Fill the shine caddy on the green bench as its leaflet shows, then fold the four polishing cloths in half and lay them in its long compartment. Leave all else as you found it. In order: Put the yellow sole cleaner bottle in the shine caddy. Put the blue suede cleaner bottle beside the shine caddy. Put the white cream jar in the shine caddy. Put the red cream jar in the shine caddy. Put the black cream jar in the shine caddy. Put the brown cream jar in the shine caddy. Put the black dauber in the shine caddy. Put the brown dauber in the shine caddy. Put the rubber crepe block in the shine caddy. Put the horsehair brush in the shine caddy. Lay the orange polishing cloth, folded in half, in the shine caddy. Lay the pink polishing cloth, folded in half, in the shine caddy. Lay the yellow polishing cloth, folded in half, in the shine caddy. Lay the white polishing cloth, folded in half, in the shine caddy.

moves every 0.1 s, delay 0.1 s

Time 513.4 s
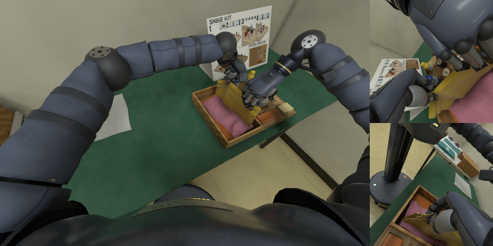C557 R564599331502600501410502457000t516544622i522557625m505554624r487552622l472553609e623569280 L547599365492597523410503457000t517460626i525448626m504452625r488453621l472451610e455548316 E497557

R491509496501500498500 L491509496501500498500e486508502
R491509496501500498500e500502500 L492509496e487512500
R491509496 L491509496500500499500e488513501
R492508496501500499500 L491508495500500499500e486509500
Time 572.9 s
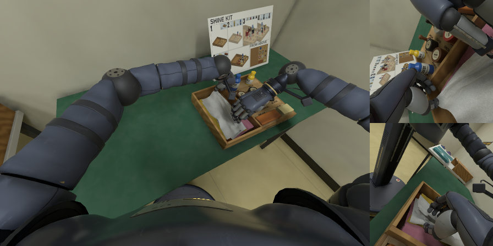C557 R560614328488599498410488458024t515527624i521566625m504567625r487567622l473569610e627564276 L542615373477591536410494457018t515470624i521437625m504436625r487437622l472434609e458560315 E497557

hold
hold
R500500500
R500499500
R500496500500500498500 L500496500500500499500
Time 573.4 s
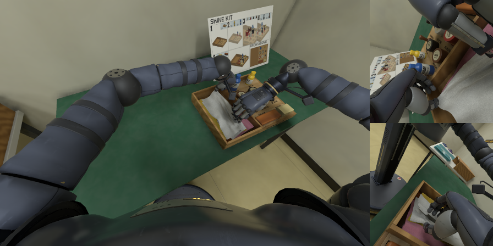C557 R560614328489599499410489458024t515527624i521566625m504567625r487567622l473569610e627563276 L542615373478591536410495457018t515470624i521437625m504436625r487437622l472434609e458560314 E497557

R499492499501500497500 L499493500501500498500
R498489499501500497500e500493502 L499491500501500498500
R499489500501500497500 L499491500501500498500
R500489500501500497500 L500491499501500498500
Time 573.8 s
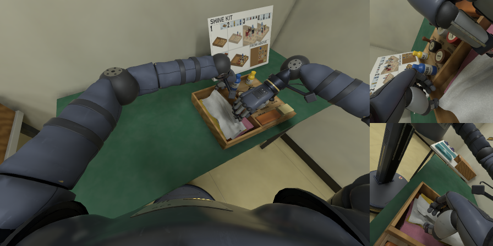C557 R560610328493600501409494458024t515527624i521566625m504567625r487567622l473569610e627561277 L542611373480591537410498457018t515470624i521437625m504436625r487437622l472434609e456559315 E497557

R500490499501500498500 L500493499501500498500
R500494500501500499500 L500495500
R500498500
hold
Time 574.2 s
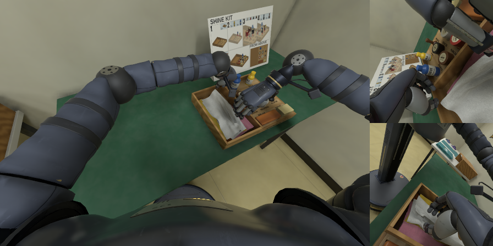C557 R560608328495600502409496458024t515527624i521566625m504567625r487567622l473569610e627560277 L542609373482591538410500457018t515470624i521437625m504436625r487437622l472434609e455559315 E497557

hold
L494500494498500498500t500495500i500504500m500505500r500505500l500506500
L489500489496500495500
L487500488495500494500t500495500i500505500m500506500r500505500l500506500
L489500489495500494500t500495500i500505500m500506500r500505500l500506500
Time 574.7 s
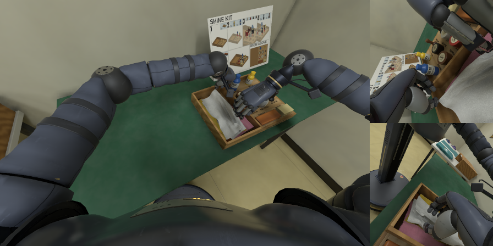C557 R560608328495600502409496458024t515527624i521566625m504567625r487567622l473569610e627560276 L540609370485592536410502457011t515466624i521440625m504440626r487440622l472439609e450560316 E497557

L492500491495501494500t500496500i500505500m500505500r500505500l500506500
L494500492495501494500t500496500i500505500m500506500r500505500l501506500
L495501493496500494500t500495500i500505500m500505500r500505500
L495501494496500494500t500498500i500502500m500501500r500503500
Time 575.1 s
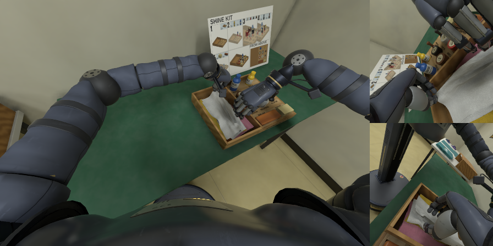C557 R560608328495600502409496458024t515527624i521566625m504567625r487567622l473569610e627560276 L537610366495596528410507458000t515461625i521446626m504447626r487447622l472446610e441563316 E497557

L497501496496501495500t500493498i500504499m500502499
L499502497495501495500t501486495i499508497m500504498
L501505498495501494500t502479491i499512495m500507497e495505499
L502508500496501493500t501488495i499508497m500504498
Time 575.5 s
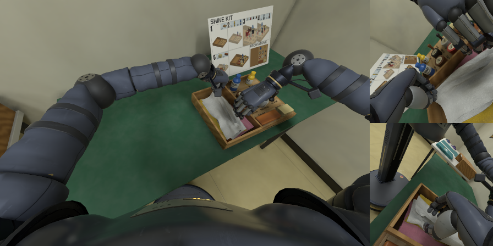C557 R560608328495600502409496458024t515527624i521566625m504567625r487567622l473569610e628560276 L536610364502597523410511458000t515457624i521448626m504450625r487449622l473447610e438565315 E497557

L503511501496500494500t501498499i500503499m500501500
L504512502497500495500t501499500
L507511502i500503499
L508509503
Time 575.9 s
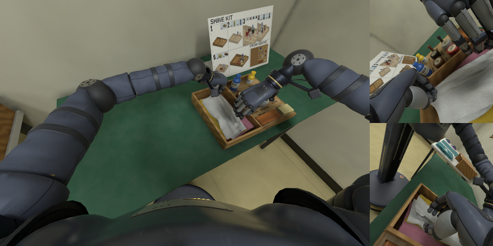C557 R560608328495600502409496458024t515527624i521566625m504567625r487567622l473569610e628560276 L538614364510598517411517458000t515457624i521448626m504450625r487449622l473447610e438569314 E497557

L509507503t501494497i500505498m500502499r500504500l500504500
L508506504t502485494i499509496m500504498
L508506504t502479491i498512495m501505497
L507506504t503480492i498512495
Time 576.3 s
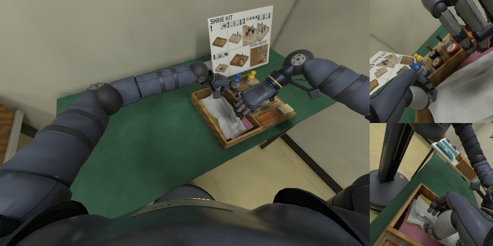C557 R560608328495600502409496458024t515527624i521566625m504567625r487567622l473569610e627560276 L542618366511598517411517458000t515456623i521448625m504451625r487452622l473451610e443571314 E497557

L507505503t503482492
L506503503
L503502502
hold
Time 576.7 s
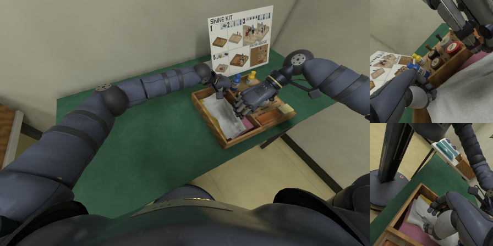C557 R560608328495600502409496458024t515527624i521566625m504567625r487567622l473569610e627560276 L544620367511598517411517458000t514454623i520447626m505451625r487453622l473451610e446572314 E497557

hold
hold
hold
hold
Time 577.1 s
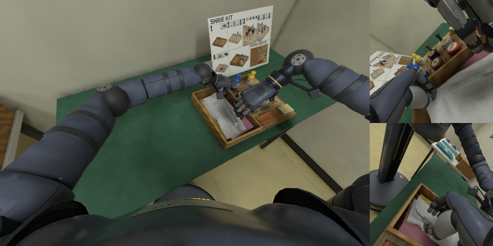C557 R560608328495600502409496458024t515527624i521566625m504567625r487567622l473569610e627560276 L544620367511598517411517458000t514454623i520447626m505451625r487453622l473451610e446572314 E497557

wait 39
L500502500
L501504500
L501505500
L500504500
hold
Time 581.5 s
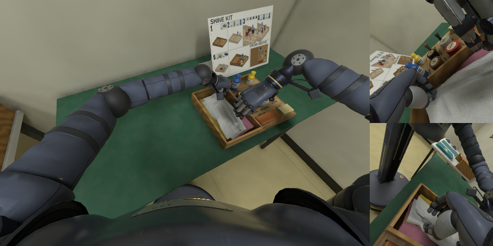C557 R560608328495600502409496458024t515527624i521566625m504567625r487567622l473569610e627560276 L545622367511598517411517458000t514454623i520447626m505451625r487453622l473451610e447573313 E497557

hold
hold
hold
L500500500
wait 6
L500495500
L500491500
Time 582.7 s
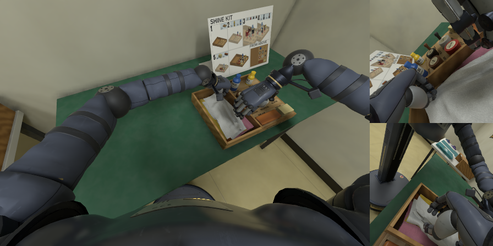C557 R560608328495600502409496458024t515527624i521566625m504567625r487567622l473569610e627560276 L545622367511598517411517458000t514454623i520447626m505451625r487453622l473451610e447573313 E497557

L499489500
L499489499
L499488499
L499487499
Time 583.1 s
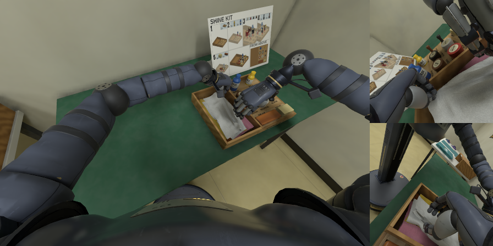C557 R560608328495600502409496458024t515527624i521566625m504567625r487567622l473569610e627560276 L545617367511598517411517458000t514454623i520447626m505451625r487453622l473451610e446571314 E497557

L498487499r500496500l500498500
L496486498500500501500l500496500e496489503
L494485498500500502500r500497500e494487503
L493484498501500503500
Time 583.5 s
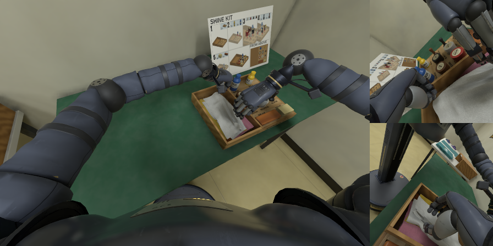C557 R560608328495600502409496458024t515527624i521566625m504567625r487567622l473569610e627560276 L543612367510598517411517458000t514454623i520447626m505451625r487449622l473449609e445568315 E497557

L492484497502500503500t502491496i500508497m499502499
L492484497502499503500t501500499i501503499m499500500
L494491498t500501499m499499500
hold
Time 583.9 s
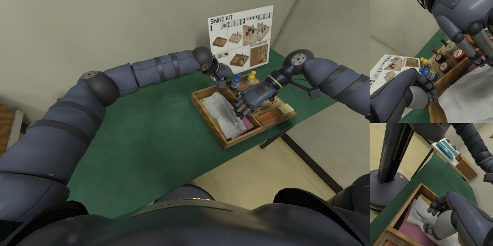C557 R560607328495600502409496458024t515527624i521566625m504567625r487567622l473569610e628560276 L540605366506598520411514458000t515456623i521447626m503450625r487449622l473448610e442563316 E497557

hold
Li500502500
R498500499t500503500i500497500m500496500r500495500l500495500 L500499500m501501500
R494501495t500504500m500495500r500494500 L499495499
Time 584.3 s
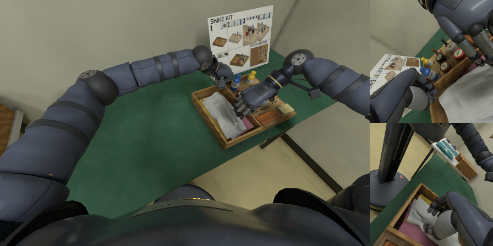C557 R560608327495600502409496458023t515528624i521565625m504566625r487566622l473568610e627560276 L540605366506598520411514458000t514457623i522447626m503450625r487449622l473448610e441562316 E497557

R489502491t500504500i500496500r500494500l500494499 L497491499
R488502490t500504500i500496500m500495500r500494500l500494499 L495490499
R489503491t500503500i500496500m500495500r500494500l500495500 L494490498
R491504492t500504500i500496500m500495500r500494500l500496500 L493490498t501498500
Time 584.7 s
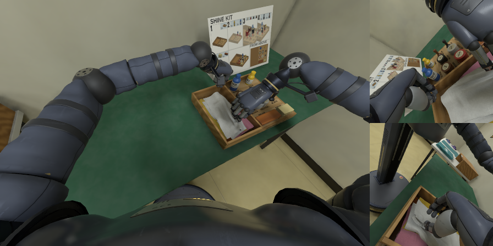C557 R555609324495600502409496458012t515533624i521560625m504559625r487558622l473560609e628561276 L538601365506598520411514458000t514457623i522448626m504450625r487449622l473448610e439560316 E497557

R492505492t500504500i500496500m500495500r500494500l500496500 L491490498500500501500i499502499
R494506494t500504500i500496500m500495500r500495500l500495500 L491491497
R496506495t500504500i500496500m500495500l500495500 L490491496
R497506496t500504500i500496500m500496500 L489491496
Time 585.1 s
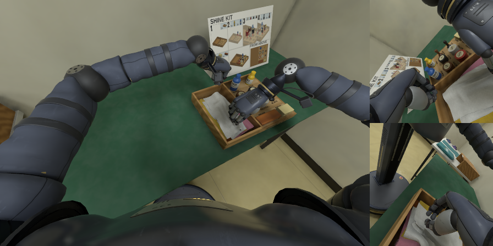C557 R553611321495600502409496458003t515537624i521556625m504554625r487552622l473555609e628561276 L535597364505598520410513458000t515457623i521448626m504450625r487449622l473448610e437559316 E497557

R499506497t500504500i500495500 L489491496499500501500
R501507498t500504500 L488492495
R502509499t500503499i500499499m500499499 L486492495499500501500
R503510500t501510497i500495498m500497499 L484492494e484493498
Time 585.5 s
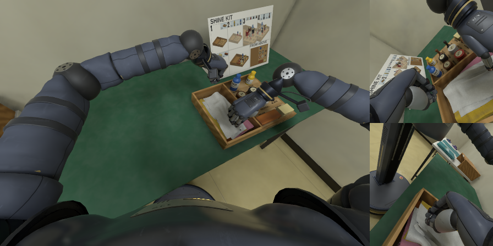C557 R553614320495600502409496458000t515541624i521552626m504551625r487551622l473553609e628562275 L529593362504598519410512457000t515457623i521448626m504450625r487449622l473448610e430557316 E497557

R504510501t501517493i499491496m500495498 L483492493500500501500e484490498
R505508502t501509497i499494498m500498499 L483494493499500502500e484494497
R506507503t500502499i500497499m500500499 L483495493e485496497
R507507503m499500500 L484496494
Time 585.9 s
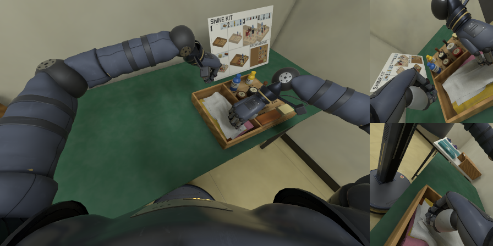C557 R555618321495600502409496458000t515543624i521553625m504549625r487551622l473553609e628563275 L522591360502598518410510457000t515457623i521448626m504450625r487449622l473448610e425554315 E497557

R507506503t501505498i500495498m500497499r500496500l500496500 L485496494500500501500
R507505503t502514495i499491497m500495499 L486496494
R506505503t502520492i498488496m501494498 L487496495
R506504503 L489497496
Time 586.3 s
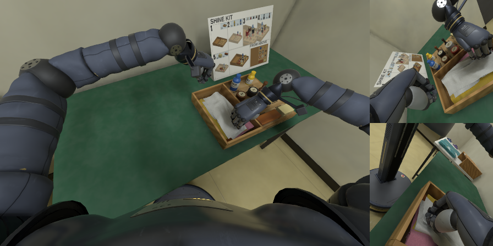C557 R558620322495600502409496458000t515544623i521552626m504548625r487547622l472549609e628564274 L516589357501598518410509457000t515457623i521448626m504450625r487449622l473448610e419553313 E497557

R506504503i499488495m501495497 L491498496
Rt503518492i500487494m500494497
L498500499
hold
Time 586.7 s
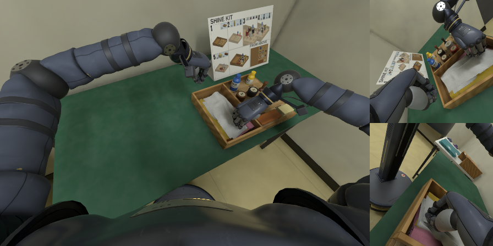C557 R559622323495600502409496458000t515546623i522552626m504548625r487547622l473549609e628564274 L513588356501598518410509457000t515457623i521448626m504450625r487449622l473448610e415553312 E497557

hold
R500498500i497488495e500496501
R500495500
R500493500
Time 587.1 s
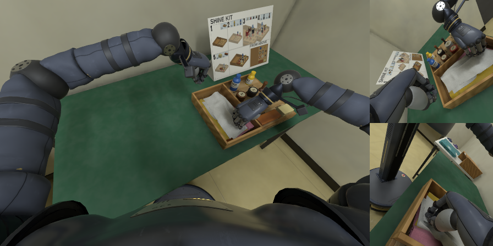C557 R559621323495600502409496458000t514546623i521553626m503547625r487547622l473549609e628564274 L513589356501598518410509457000t515457623i521448626m504450625r487449622l473448610e415553312 E497557

R500492500i499486495 Lt500497499
R500491501
R500490501
R500489502 Li500503499
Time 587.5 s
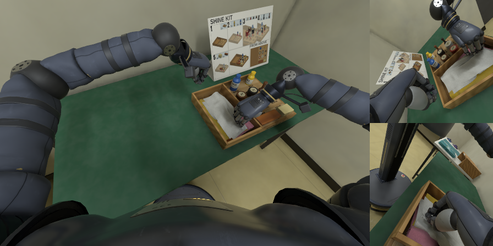C557 R560617323495600502409496458000t514546623i521552626m503547625r487547622l473549609e628562274 L513589356501598518410509457000t514457623i521447626m504450625r487449622l473448610e415553312 E497557

R499488504
R497487508
R496486510
R496485513t501502500i499495498m501502500r500504500l500504500
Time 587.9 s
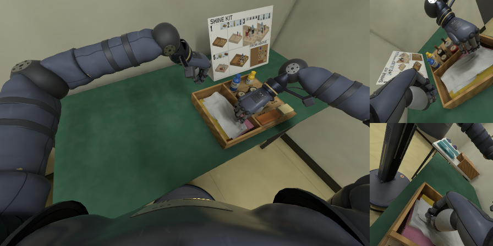C557 R559613326495600502409496458000t514546623i521552626m503547625r487547622l473549609e628562275 L513589356501598518410509457000t514457623i521448626m504450625r487449622l473448610e415553312 E497557

R496485513t500497500i500497499m501503500
R497490508t500498500i500498499
Rt500500499i500497499m500501500
Rt500502499
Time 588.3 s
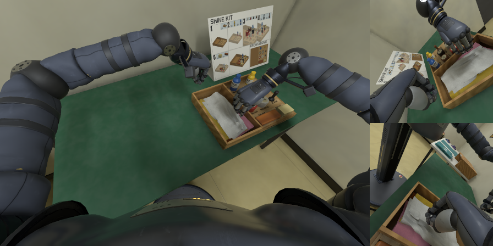C557 R557608330495600502409496458000t515543623i522552626m504550625r487551622l473553609e626561279 L513589356501598518410509457000t514457623i521448626m504450625r487449622l473448610e415553312 E497557

hold
R500499500 Lt501498500i500502500r500499500l500499500
R501495499 L497499498t500511503i500489503m499487503r499487503l497489502
R501489498500500499500m500499500 L494497495t500537503i501469503m499463504r499466504l496466500
R501486497 L493496494t500552499i500451498m500453501r499455501l499460497
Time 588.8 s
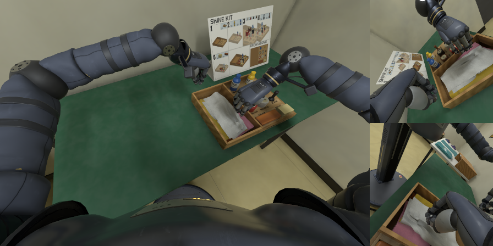C557 R558605330496600502409497458000t515543623i522552626m504549625r487551622l473553609e626561279 L511588355501598518410509457019t515470626i522436629m503435629r486435625l469434612e413553311 E497557

R500486496501499499500 L493496495t501542497i499460496m501459497r501465499l502464492
R501487497 L493497495i499475495m501477496
R501488497500500499500t500501500m500501500r500501500l500501500 L493497495t500508498r501488497l502490495
R501489496500500499500t499488503i501511502m499513503r499513503l497512503 L493497495
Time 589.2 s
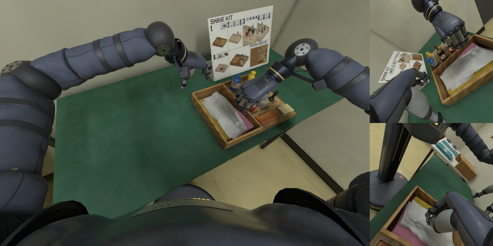C557 R558600329496600503410498457000t515543623i522552626m504549625r487551622l473553609e626559279 L509587353501598518410509457096t515511624i521396625m504395626r487400624l471399604e411552311 E497557

R501489496501500499500t499463504i502534503m499534505r499533504l496534501 L493497495
R502490497t500448499i501547499m500549501r499545501l499540497 L494497494
R502491496500500499500t501457496i498536497r501541497l502535491 L494497495
R502492496500500499500i498522495m501520497 L494498495
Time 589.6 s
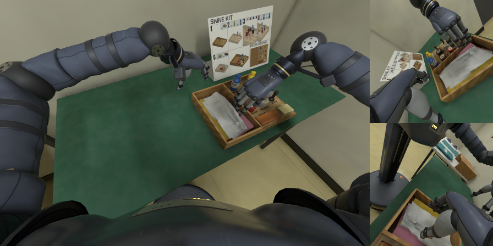C557 R559596327498600503409499458073t514502626i523590628m503590629r486590626l469590609e627558278 L506586351501598518410509457096t515512623i521394624m504394626r487393622l472396602e408552310 E497557

R502492496t501492498m501511497r501511497l502510495 L494498495
R502493496500500499500i499506498 L494498495
R502493495l500504498e502494497 L494497495
R503493495500500499500 L494498495
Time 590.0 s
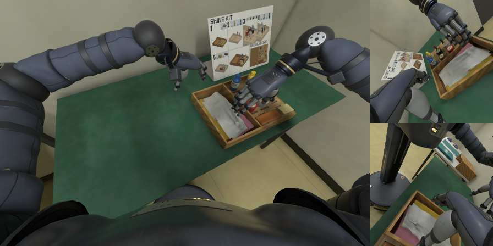C557 R560592325499600504410501457096t515488623i521606624m504606625r487607622l472604603e628556276 L503585348501598518410509457096t515512623i521394624m504394626r487393622l472396602e405552308 E497557

R503493495 L494498495
R503493495501500499500 L495498495
R503493494 L495498495499500500500
R503493494 L494498495
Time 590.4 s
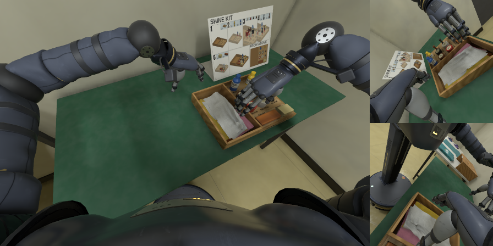C557 R561590323501600505410502457096t515488623i521606624m504606625r487607622l472604602e629554274 L501584346501598518410509457096t515512623i521394624m504394626r487393622l472396602e402551307 E497557

R503493494 L494498495
R503493494500500499500 L494498495
R504494494 L495498495
R504494494 L495498495
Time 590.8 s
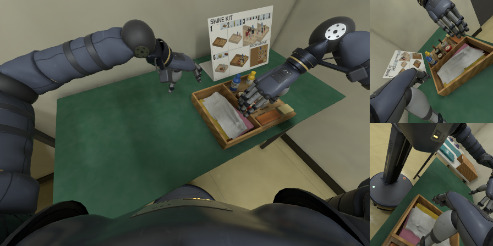C557 R563587320501600505410503458096t515488623i521606624m504606625r487607622l472604602e630553272 L499583344501598517410509457096t515512623i521394624m504394626r487393622l472396602e400551305 E497557

R504494493500500499500 L495498496
R504495493 L494498496
R504496493 L494498495
R504496493 L495498495
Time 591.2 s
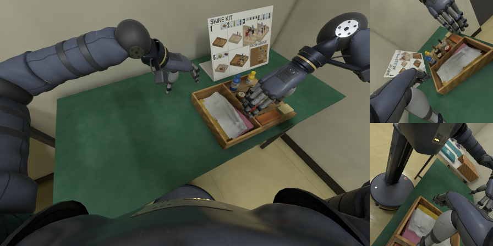C557 R564585318502600505410504458096t515488623i521606624m504606625r487607622l472604602e631553270 L496583343501598518410509457096t515512623i521394624m504394626r487393622l472396602e398551304 E497557

R504495493501500499500 L495499495499501500500
R504496492 L495499495
R505496492 L495499495
R505497492 L495498496
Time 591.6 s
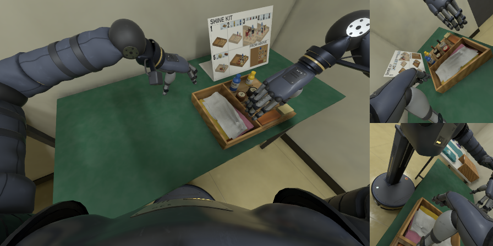C557 R567583314503600506410505458096t515488623i521606624m504606625r487607622l472604602e633552266 L494582340502599517410509458096t515512623i521394624m504394626r487393622l472396602e395551302 E497557

R505497492500500499500 L495498496
R505498492 L496499496
R505498492 L496499495
R505499491 L496499495
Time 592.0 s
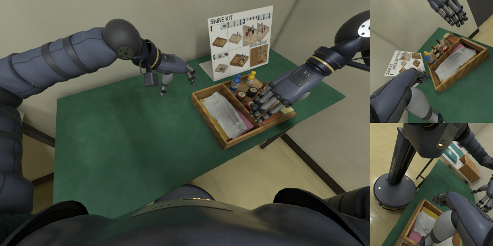C557 R569582311504600506410506458096t515488623i521606624m504606625r487607622l472604602e634551262 L492581338501599517410509458096t515512623i521394624m504394626r487393622l472396602e393551301 E497557

R505499492500500499500 L496499496
R504499495 L497500498
hold
R500500500 L500500500
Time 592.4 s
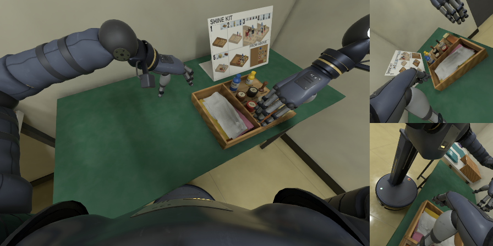C557 R571581308505600506410507458096t515488623i521606624m504606625r487607622l472604602e635550259 L491581337501599517410508458096t515512623i521394624m504394626r487393622l472396602e392551300 E497557

hold
hold
hold
hold
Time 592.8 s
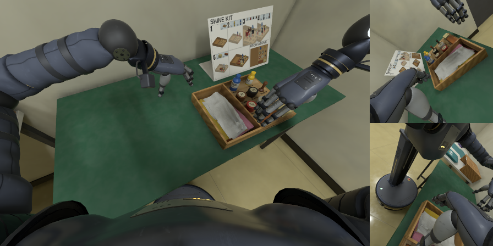C557 R570582308505600506410507458096t515488623i521606624m504606625r487607622l472604602e635551260 L491581337501599517410508458096t515512623i521394624m504394626r487393622l472396602e392551300 E497557

hold
hold
hold
hold
